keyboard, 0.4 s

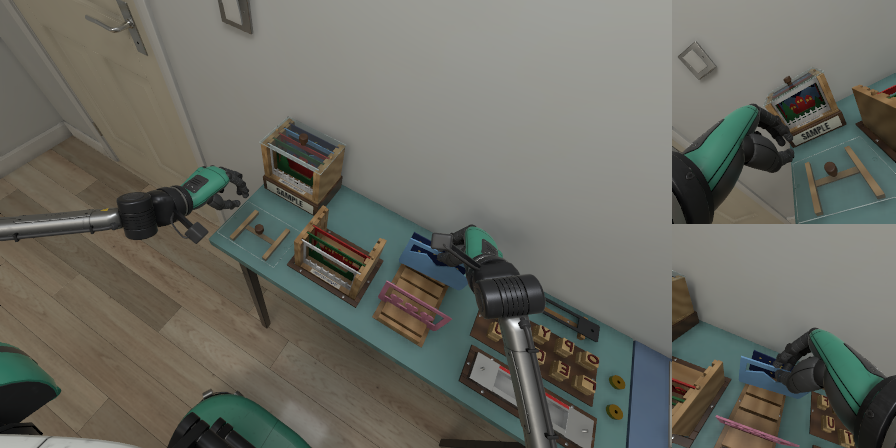R 259 541 291, -19 94 27, 54 -13 83, 0, tips 15 40 124, 25 52 125, 5 53 125, -10 40 61, -21 40 55. L -166 598 442, 35 88 32, -40 45 -79, 10, tips 15 -34 124, 24 -59 125, 6 -59 125, -10 -40 66, -21 -39 60. Base. Camera 726, 7 84 54, 100 -9 0

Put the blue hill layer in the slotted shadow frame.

R> r3 ring 0 0 -3 little -1 1 -2
